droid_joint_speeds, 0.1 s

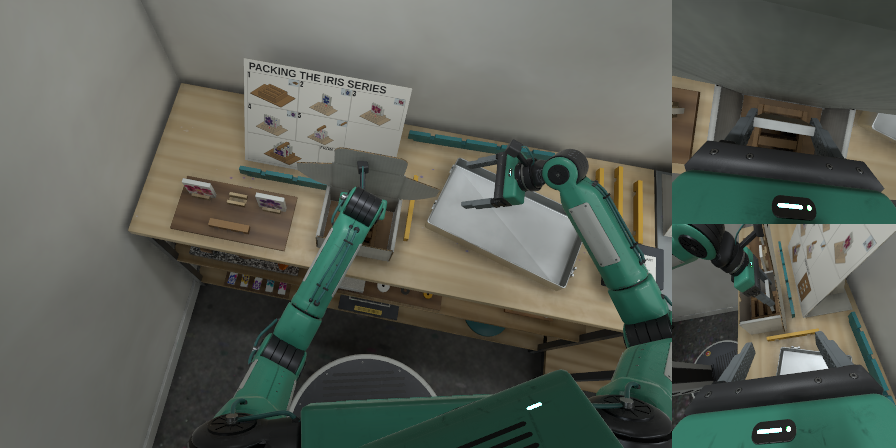R joints 27 42 -27 99 83 -73 -50, 596 -215 255, 18 69 -70, 97 -24 1, 90. L joints 20 -1 -31 87 1 -83 18, 616 21 103, 39 -8 -92, -24 -97 -1, 76. Torso joints 827. Base. Camera 163 126 1270, 33 -3 -94, -4 -100 2

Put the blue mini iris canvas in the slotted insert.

[0.00, 0.00, 0.00, 0.00, 0.00, 0.00, 0.00, 0.18, -0.02, 0.00, 0.00, -0.05, -0.01, 0.07, 0.00, 0.35, 0.000, 0.000, 0.000, 0.00]
